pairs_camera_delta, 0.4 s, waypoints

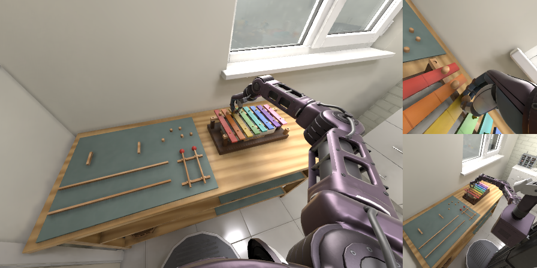R 172 -121 687, 0 68 73, -51 -63 59, 10, tips 13 26 104, 20 49 105, 5 49 105, -8 34 54, -18 33 49. Base. Head -13 47. Camera 552, 0 -68 -73

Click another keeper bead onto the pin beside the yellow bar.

position x=+0 y=+3 z=+2 grip=-10 thumb thumb_x=+3 thumb_y=+28 thumb_z=-12 index index_x=-2 index_y=-13 index_z=-6 middle middle_x=-1 middle_y=-13 middle_z=-7 ring ring_x=+0 ring_y=+0 ring_z=-4 little little_x=+0 little_y=+0 little_z=-2 | base forward=+0 left=+0 turn_left=+0.0 | head pan=+0.1 tilt=+0.0
